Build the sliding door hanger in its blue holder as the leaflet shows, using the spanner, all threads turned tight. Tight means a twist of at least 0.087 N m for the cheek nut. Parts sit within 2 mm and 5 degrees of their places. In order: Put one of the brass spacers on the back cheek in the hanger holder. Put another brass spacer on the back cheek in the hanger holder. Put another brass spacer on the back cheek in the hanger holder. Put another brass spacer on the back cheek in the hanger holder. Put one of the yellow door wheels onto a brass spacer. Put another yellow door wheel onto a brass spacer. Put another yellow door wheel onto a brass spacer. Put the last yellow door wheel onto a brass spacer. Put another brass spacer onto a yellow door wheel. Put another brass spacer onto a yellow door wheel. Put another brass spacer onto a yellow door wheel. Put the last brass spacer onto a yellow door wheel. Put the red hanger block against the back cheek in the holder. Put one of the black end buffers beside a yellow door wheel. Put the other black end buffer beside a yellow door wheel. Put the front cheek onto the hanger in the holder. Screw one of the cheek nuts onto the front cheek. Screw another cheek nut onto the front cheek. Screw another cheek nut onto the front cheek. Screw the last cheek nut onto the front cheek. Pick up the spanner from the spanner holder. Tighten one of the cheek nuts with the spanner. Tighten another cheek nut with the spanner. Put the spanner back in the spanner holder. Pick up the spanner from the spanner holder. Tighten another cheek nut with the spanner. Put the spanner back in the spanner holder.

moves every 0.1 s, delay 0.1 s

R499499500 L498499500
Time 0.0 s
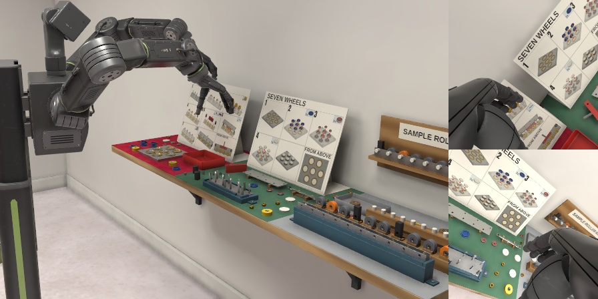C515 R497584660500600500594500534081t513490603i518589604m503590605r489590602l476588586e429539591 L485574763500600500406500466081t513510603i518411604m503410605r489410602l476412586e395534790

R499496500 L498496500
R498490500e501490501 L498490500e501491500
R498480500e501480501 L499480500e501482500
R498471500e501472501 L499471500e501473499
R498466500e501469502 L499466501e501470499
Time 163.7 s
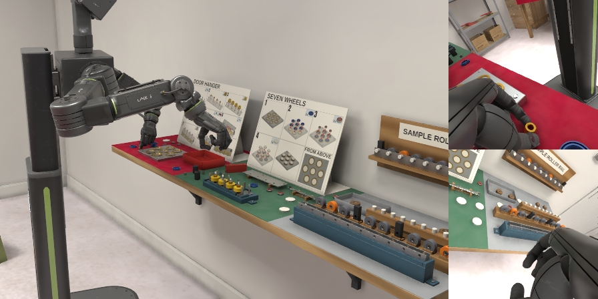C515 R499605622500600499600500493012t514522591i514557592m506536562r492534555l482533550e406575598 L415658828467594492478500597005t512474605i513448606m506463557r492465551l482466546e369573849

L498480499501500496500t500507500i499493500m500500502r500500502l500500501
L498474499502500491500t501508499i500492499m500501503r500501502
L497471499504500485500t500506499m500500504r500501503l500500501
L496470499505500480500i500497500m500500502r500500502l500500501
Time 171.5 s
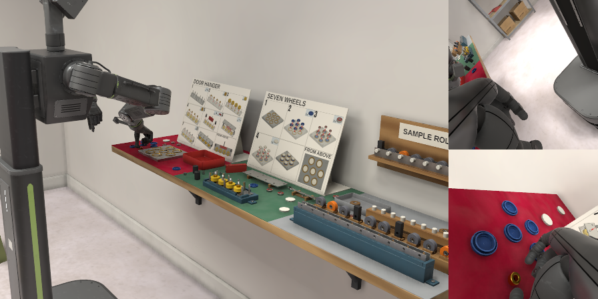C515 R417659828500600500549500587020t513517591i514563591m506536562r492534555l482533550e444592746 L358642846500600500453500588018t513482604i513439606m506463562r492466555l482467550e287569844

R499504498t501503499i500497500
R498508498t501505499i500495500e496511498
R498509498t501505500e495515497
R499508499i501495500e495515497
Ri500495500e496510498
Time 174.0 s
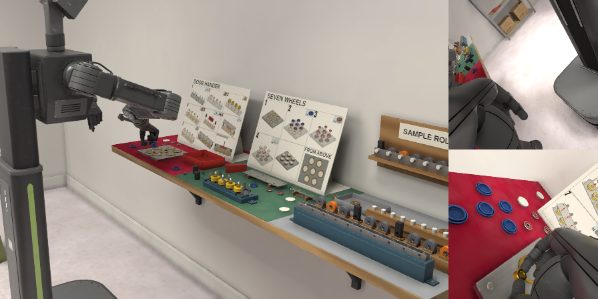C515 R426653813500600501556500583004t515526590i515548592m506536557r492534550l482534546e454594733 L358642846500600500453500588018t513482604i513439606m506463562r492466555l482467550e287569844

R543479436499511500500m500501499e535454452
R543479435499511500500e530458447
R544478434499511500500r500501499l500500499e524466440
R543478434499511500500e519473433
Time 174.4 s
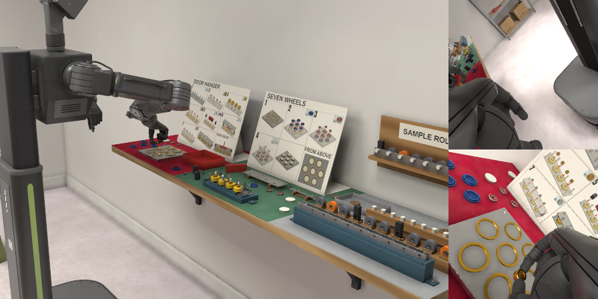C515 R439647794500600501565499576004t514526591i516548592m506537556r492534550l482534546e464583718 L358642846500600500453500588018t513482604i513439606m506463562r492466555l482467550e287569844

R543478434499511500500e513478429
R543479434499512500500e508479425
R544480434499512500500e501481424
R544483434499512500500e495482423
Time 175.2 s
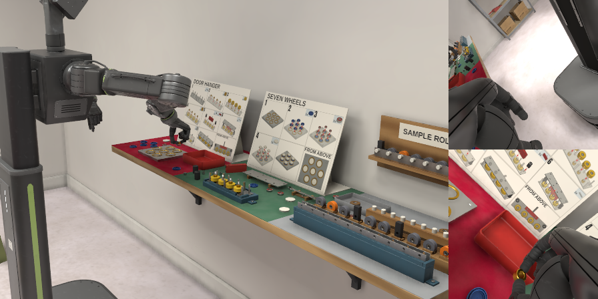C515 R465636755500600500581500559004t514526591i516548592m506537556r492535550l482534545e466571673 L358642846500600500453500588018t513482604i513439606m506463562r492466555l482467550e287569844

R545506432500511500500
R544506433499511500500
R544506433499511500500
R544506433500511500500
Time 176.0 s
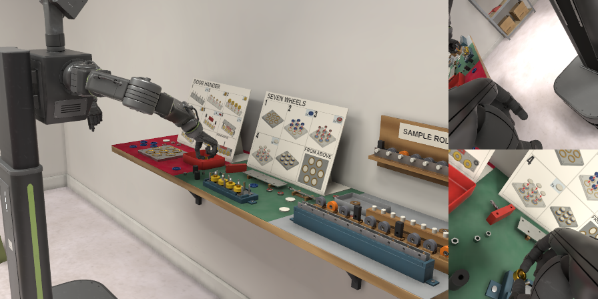C515 R492640714500600500592500539004t514526591i516548592m506537556r492535550l482534545e446569640 L358642846500600500453500588018t513482604i513439606m506463562r492466555l482467550e287569844

R537506443500510500500
R531508452500509500500
R522511465500506499500
R513512478
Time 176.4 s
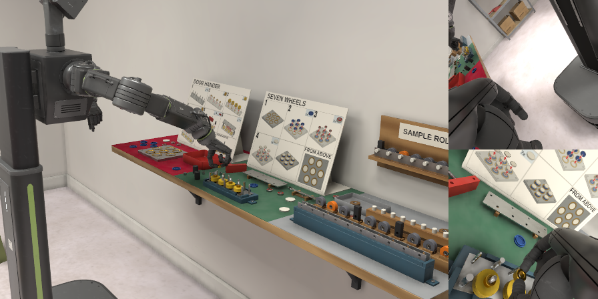C515 R503642697499600501595501530004t514526591i516548592m506537556r492535550l482534545e440568634 L358642845500600500453500588018t513482604i513439606m506463562r492466555l482467550e287569844

R507510489
hold
Rt501503499
Rr500500501l500500501
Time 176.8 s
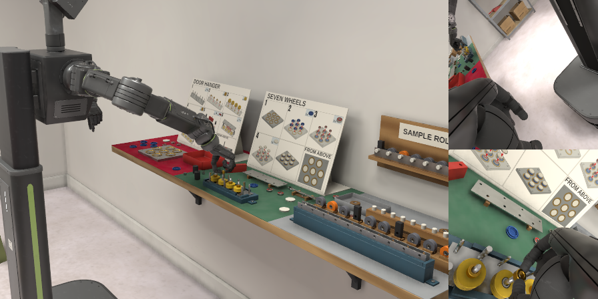C515 R506645693500600500596500528004t514526591i516548592m506537556r492535550l482534545e439569634 L359642845500600500453500588018t513482604i513439606m506463562r492466555l482467550e287569844

Rm500500501
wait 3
R499499500
hold
hold
R498501500500500499500
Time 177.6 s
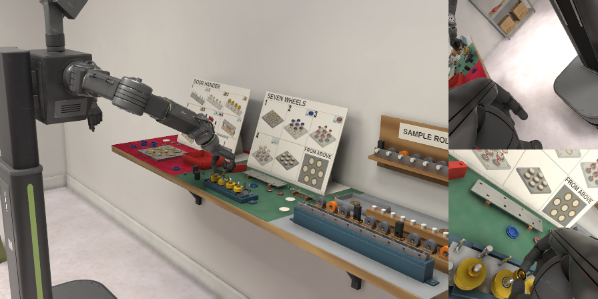C515 R506645693500600500596500528004t515526591i516548592m506537557r492535551l482534546e440569634 L358642845500600500453500588018t513482604i513439606m506463562r492466555l482467550e287569844

R498502500500500498500
R498504500
R499505499
R499507499
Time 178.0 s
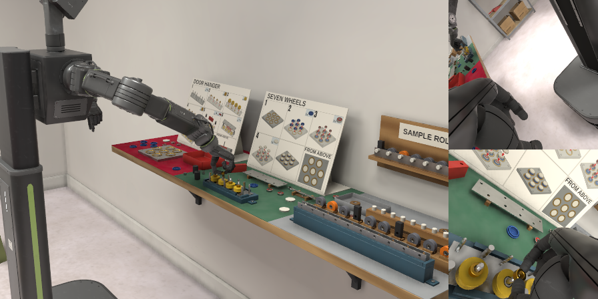C515 R505646693501600500596499528004t515526591i516548592m506537557r492535551l482534546e440569634 L358642845500600500453500588018t513482604i513439606m506463562r492466555l482467550e287569844

R499510499
R499511500
R499511500
hold
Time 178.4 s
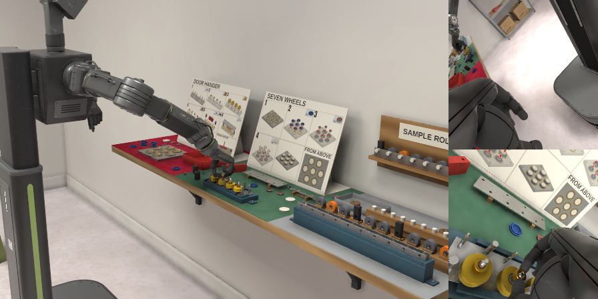C515 R505649693502600500596498528004t515526591i516548592m506537557r492535551l482534546e440569635 L358642845500600500453500588018t513482604i513439606m506463562r492466555l482467550e287569844

hold
hold
hold
hold
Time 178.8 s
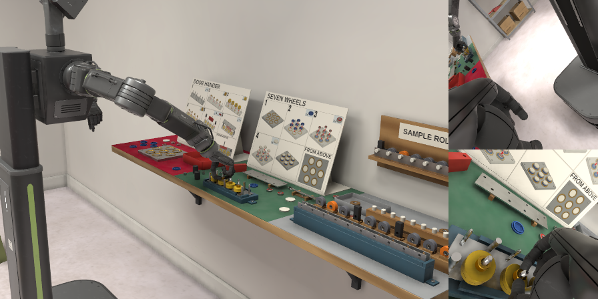C515 R505651693502600500596498528004t515526591i516548592m506537557r492535551l482534546e441569636 L359642845500600500453500588018t513482604i513439606m506463562r492466555l482467550e287569844

Rt500501500i500498499
Rt500499500i500499500
R499498499i500501500
R499497499t500498500i500502500
R499493499t500498500i500503500
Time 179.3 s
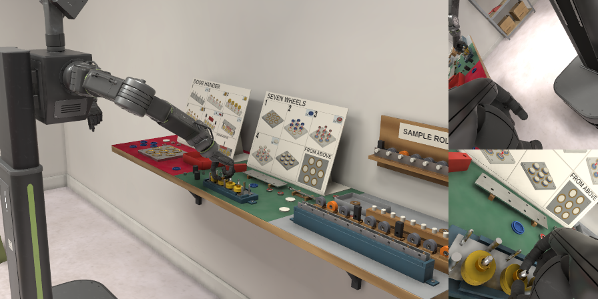C515 R505651693502600500596498528006t515525591i515549593m506537557r492535551l482534546e441569636 L359642845500600500453500588018t513482604i513439606m506463562r492466555l482467550e287569844

R499487500t500497500i500503500
R500478500500500501500t499497499i499507499m500500502r500500502l500500501
R500470500t499499499m500499504
R500469500500500502500l500500501
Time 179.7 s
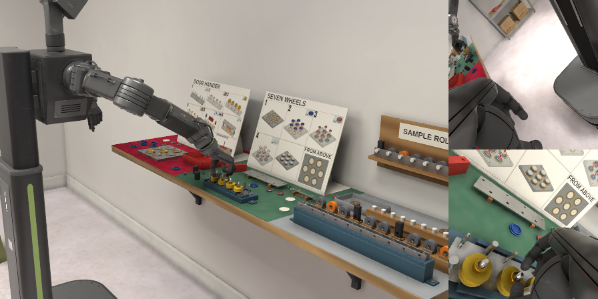C515 R505648693502600500596498528011t515522591i515553592m506537557r492535551l482534546e440569635 L358642845500600500453500588018t513482604i513439606m506463562r492466555l482467550e287569844

R499473499t500501500i500501500m500500503r500500502l500500501
R499482499l500500501
Rl500500501
Rr500499501l500500501
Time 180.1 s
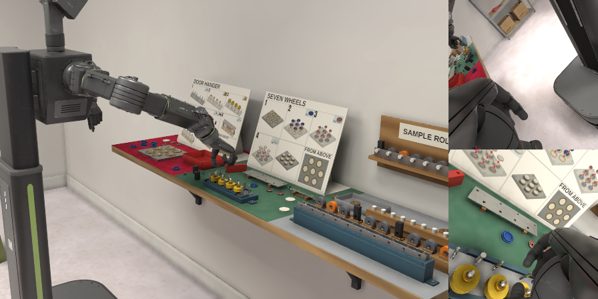C515 R505639693500600500596500528013t514522590i515557592m506537562r492535553l482534547e438568633 L358642845500600500453500588018t513482604i513439606m506463562r492466555l482467550e287569844

Rr500499502l501499502
Rl501499502
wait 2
Rt500498504i499503505m499500504
Rt500489511i500513512m499503519
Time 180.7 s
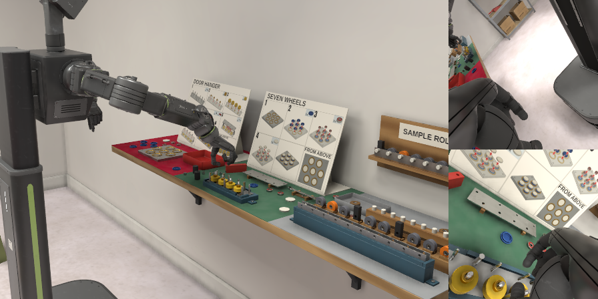C515 R505638693500600500596500528012t514522590i515557592m506537562r492534556l482533550e437568633 L358642845500600500453500588018t513482604i513439606m506463562r492466555l482467550e287569844

R499499500t500477514i502524513m498522537
Rt501473509i503526507m499544537
Rt499479502i505518500m499547522
Ri504508499m502531506
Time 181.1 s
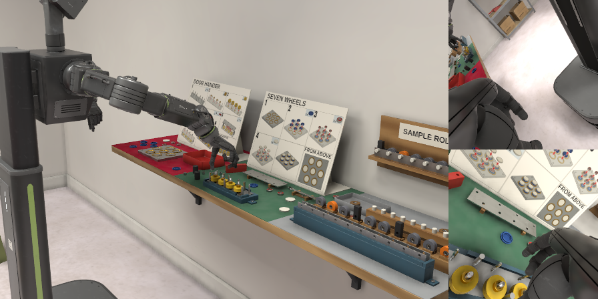C515 R505638693500600500596500528066t515497605i516585605m503566604r492534556l482533550e437568633 L358642845500600500453500588018t513482604i513439606m506463562r492466555l482467550e287569844

Rt498495499m502515500
hold
hold
hold
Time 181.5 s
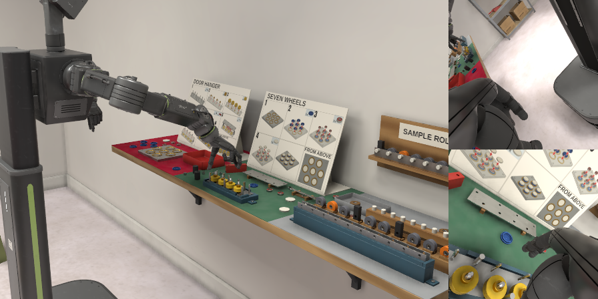C515 R505638693500600500596500528081t513489603i519588605m505590605r492534556l482533550e437568633 L358642845500600500453500588018t513482604i513439606m506463562r492466555l482467550e287569844

R501498505500496500500t500507502i500497501m500497500
R502496513500491500500t500513501i500492500m500492500
R504494524500483500500t500515501i501489500m500488500
R506492534500476500500t500511500i501490500m500488500
R508490544500468500500t500510500i500490500m500488500
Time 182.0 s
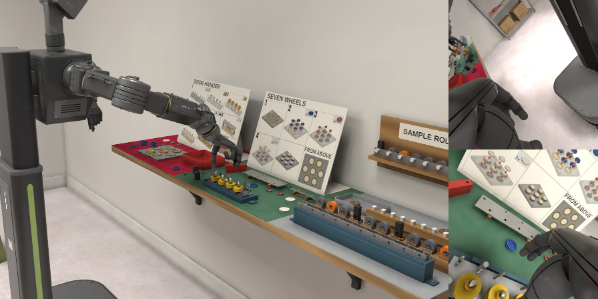C515 R506637698500600500593501538063t513503605i520577605m505580605r492534556l482533550e439568634 L358642845500600500453500588018t513482604i513439606m506463562r492466555l482467550e287569844

R510488554501461500500t500506500i500488500m500488500
R511490561501456500500t500506500m500490500e535500535 Le500501500
R511494565501452499500t500504500i500496500m500495500e540499545
R512505565501450499500i500498500m500497500
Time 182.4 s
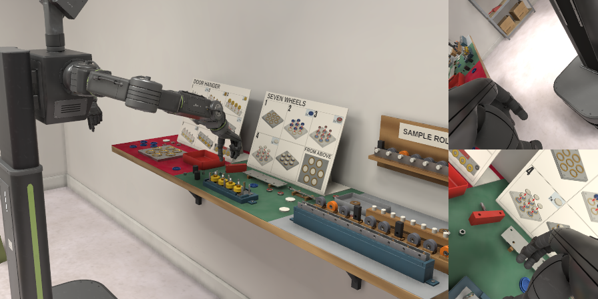C515 R509635714498600499571501571042t513511605i520565605m505566605r492534556l482533550e447569641 L358642845500600500453500588018t513482604i513439606m506463562r492466555l482467550e287569844

R512516564501450499500t500501500i500498500
R512526562501451499500t500505499i500496499m500496499r500500498l500500499
R511530559502453499500t500501500i500499500m500499500r500499500l500500501
R508530553502457499500t500501500i500501500l500500501
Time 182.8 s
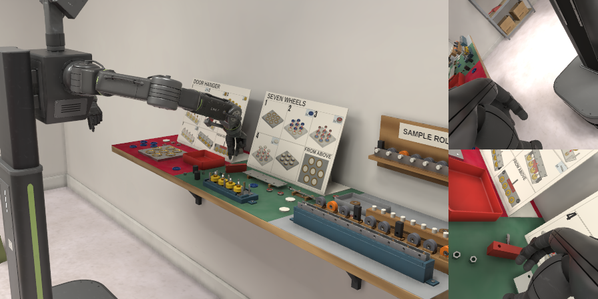C515 R514640733499600498526502597035t513515604i520562605m505563605r492534555l482533549e460570658 L359642846500600500453500588018t513482604i513439606m506463562r492466555l482467550e287569844

R506527546502463499500r500500501l500500501
R503522536502470499500m500501500
R502517527501477499500
R501510517
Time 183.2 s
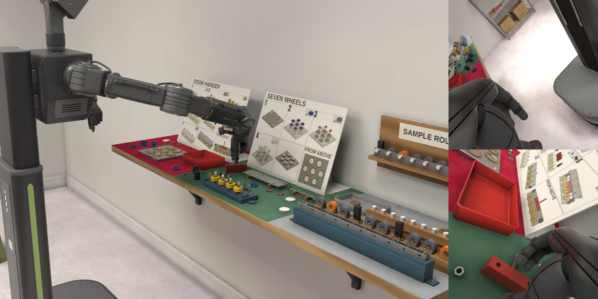C515 R517648747499600500487500599036t513515605i520564605m505564605r492534556l482533551e467580679 L359642846500600500453500588018t513482604i513439606m506463562r492466555l482467550e287569844

hold
R500502503500497500500
R499500500
hold
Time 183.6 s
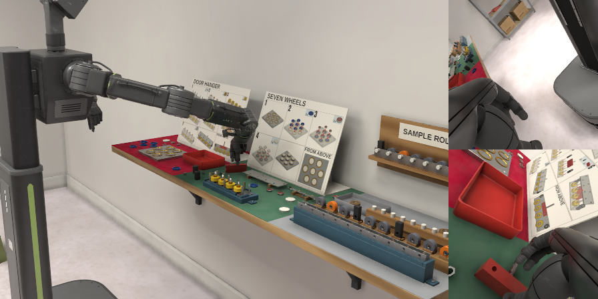C515 R517650750500600500478500598037t513515605i520564605m505564605r492534556l482533551e467583688 L358642846500600500453500588018t513482604i513439606m506463562r492466555l482467550e287569843

hold
R499504499t500503500i500497500m500497500
R499509499500500499500t500505500i500495500m500495500
R499511499t500505500i500495500m500495500
R499509499t500505500i500495500m500495500
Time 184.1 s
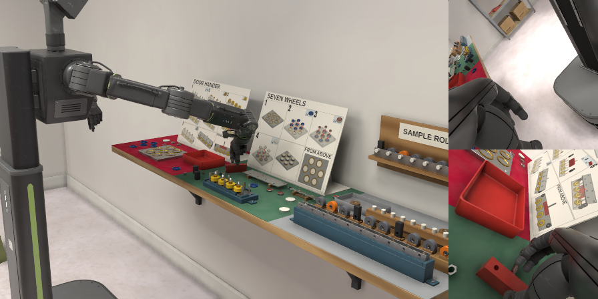C515 R517652750500600500478500598030t513518605i520560605m505561605r492534556l482533551e467584688 L358642846500600500453500588018t513482604i513439606m506463562r492466555l482467550e287569843

Rt500505500i500495500m500495500
Rt500505500i500495500m500495500
Rt500505500i500495500m500495500
Rt500505500i500495500m500495500
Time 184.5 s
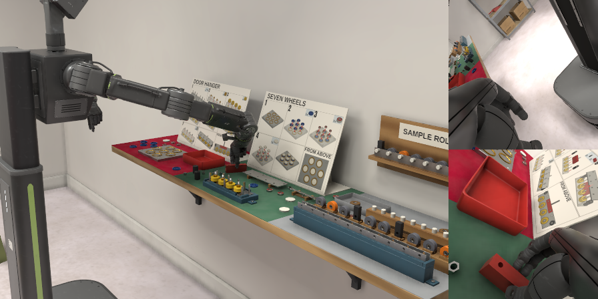C515 R517653750500600500478500598018t513523605i520554605m505555605r492534556l482533551e467585689 L358642846500600500453500588018t513482604i513439606m506463562r492466555l482467550e287569844

Rt500505500i500495500m500495500
Rt500502499i500499499m500499499
Rt500509497i499496498m500497498r500500499l500500499
Rt501516495i498494498m500494497r500500497l501500498
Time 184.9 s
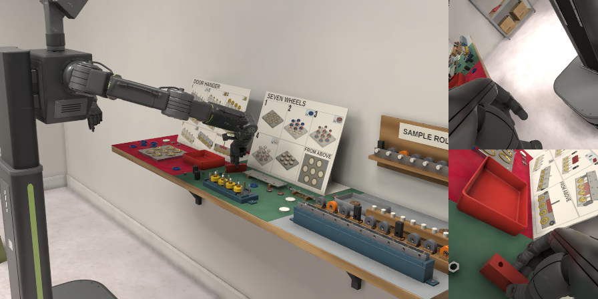C515 R517653750500600500478500598014t513525605i520552605m505552605r492534556l482533551e467585689 L358642846500600500453500588018t513482604i513439606m506463562r492466555l482467550e287569844

Rt502519493i498491497m499492496
Rl501500498
Ri499490497m499491496r500500498l500500498
Rt502517494r500500498l500500498
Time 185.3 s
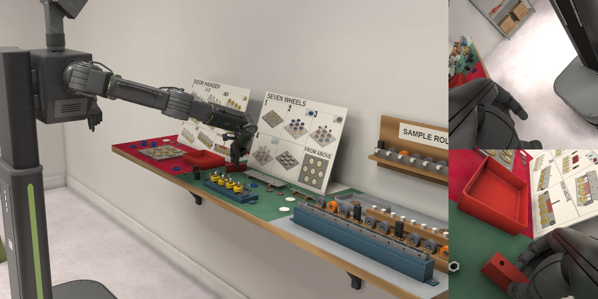C515 R517653750500600500478500598012t513527604i519552605m505552605r492534553l483533548e467585689 L358642846500600500453500588018t513482604i513439606m506463562r492466555l482467550e287569844

R499497499r500500498l500500498
R499494499
R499487498500501500500r500500498l500500498
R499481497500502500500
R499476490500506500500e501483479
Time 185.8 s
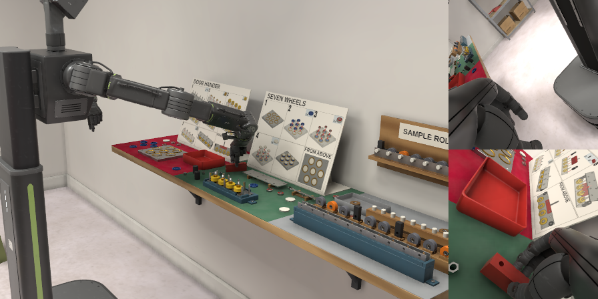C515 R517652750500600500478500598012t513527604i520551605m505552605r492534550l482533546e467584688 L358642846500600500453500588018t513482604i513439606m506463562r492466555l482467550e287569844

R499475479501512500500r499501498l500501499e499480465
R498477466501520500500
R497481453501527500500
R497484442500534501500
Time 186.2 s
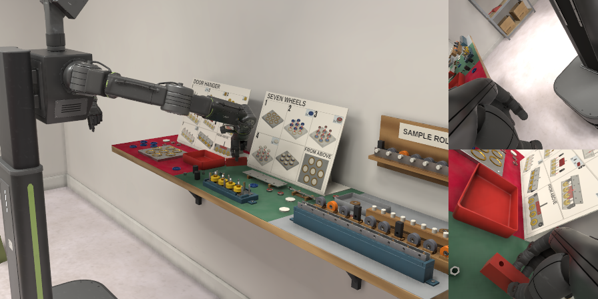C515 R517645745501600500488500599012t513527604i520551605m505552605r492534548l482534544e467579679 L358642846500600500453500588018t513482604i513439606m506463562r492466555l482467550e287569843

R497486434501538501500m500492497r500501499l500501499
R496487430501541501500
R496487428501543501500
R496487429501543500500
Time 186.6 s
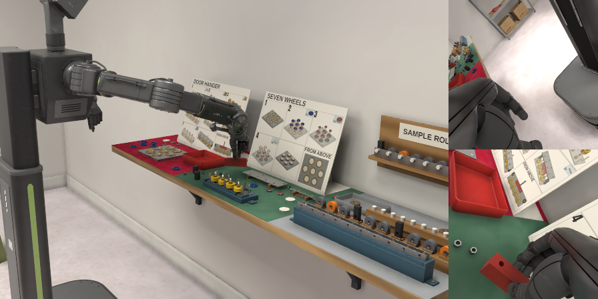C515 R516641727500600499525500597012t513527604i520551605m505552605r491535547l482535543e460572658 L358642845500600500453500588018t513482604i513439606m506463562r492466555l482467550e287569844

R496487431501542500500
R496489437501538500500
R497493444500533501500
R497498457500526501500
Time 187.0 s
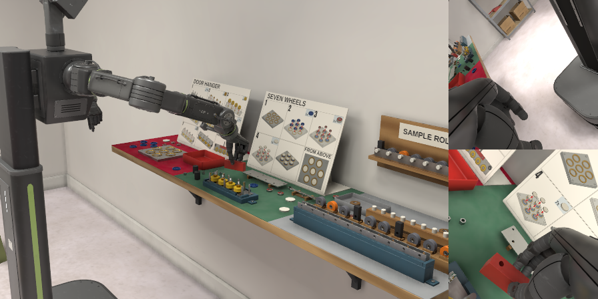C515 R515637706501600500564500577012t513527604i520551605m505552605r491535547l482535543e448569641 L358642845500600500453500588018t513482604i513439606m506463562r492466555l482467550e287569844

R498505472500517500500
R498507485500510500500
R499506493
hold
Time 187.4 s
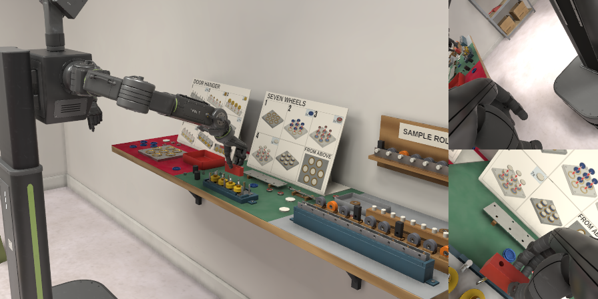C515 R514638695500600500580500560012t513527604i520551605m505552605r491535547l482535543e442568636 L358642845500600500453500588018t513482604i513439606m506463562r492466555l482467550e287569844

hold
hold
hold
R499500499501500499500
R498500498502500499500
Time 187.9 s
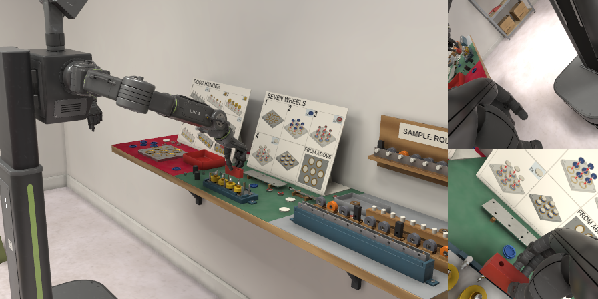C515 R514639694500600500581500559012t513527604i520551605m505552605r491535547l482535543e442568636 L359642845500600500453500588018t513482604i513439606m506463562r492466555l482467550e287569844

R498501498
R497502498502500499500
R498503499
R498505500
